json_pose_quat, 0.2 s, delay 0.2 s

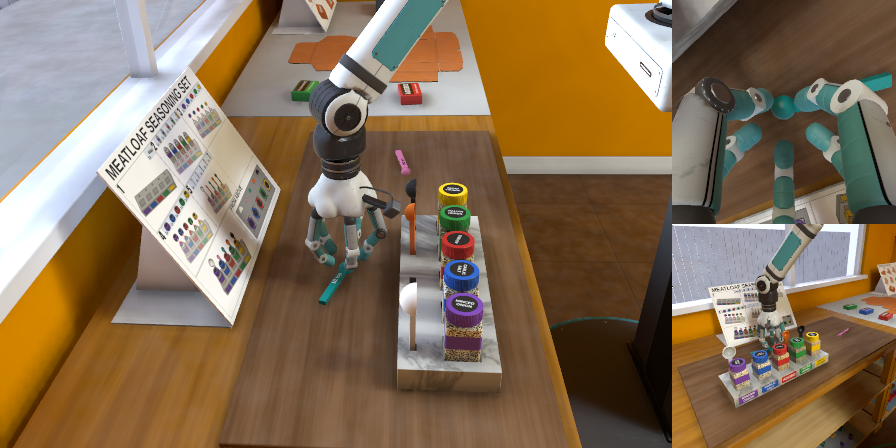R 632 271 44, 0 0 -100, 100 -1 0, 40, tips 0 -28 147, 27 -9 147, 17 23 146, -16 22 147, -27 -9 146. Base. Camera 545 1164 660, 9 -84 -53, -100 -8 -4
{"arm": {"position": [0.632, 0.271, 0.044], "rotation": [0.001, 0.709, 0.705, -0.002], "gripper": 0.040, "thumb": [0.000, -0.028, 0.147], "index": [0.027, -0.009, 0.147], "middle": [0.017, 0.023, 0.146], "ring": [-0.016, 0.022, 0.147], "little": [-0.027, -0.009, 0.146]}, "base": [0.000, 0.000, 0.000]}

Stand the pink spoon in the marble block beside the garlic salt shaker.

{"arm": {"position": [0.632, 0.271, 0.024], "rotation": [0.003, 0.708, 0.706, -0.001], "index": [0.027, -0.008, 0.147], "middle": [0.016, 0.023, 0.147]}}
